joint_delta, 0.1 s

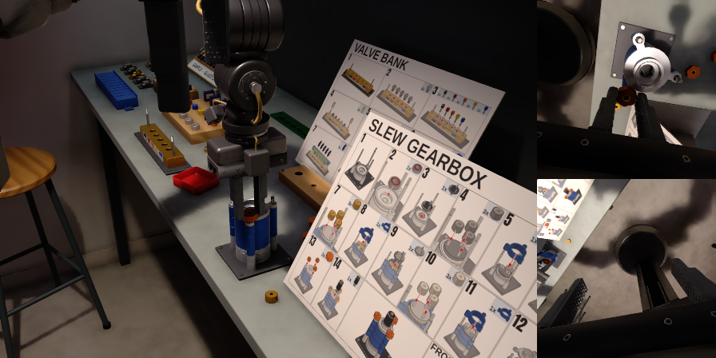R joints 141 6 -96 110 -68 47 -145, 367 -18 444, 0 0 -100, -25 -97 0, 110. L joints 101 49 -118 125 -70 -5 94, 417 326 120, 0 0 -100, 94 35 0, 25. Torso joints 783. Camera 385 -447 567, 7 89 -46, 100 -9 -1

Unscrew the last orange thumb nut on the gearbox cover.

L489503516498489499783475
